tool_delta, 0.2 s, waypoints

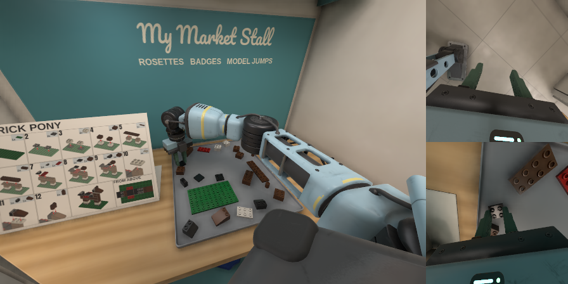R -144 404 502, 1 100 0, 77 -1 64, 25. L -93 1026 -413, 23 95 -22, -71 0 -70, 60. Base. Head -45 31. Camera 1286, 0 52 86, 100 0 0

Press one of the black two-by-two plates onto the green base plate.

R500500498500500500475 L500500500 B500500500
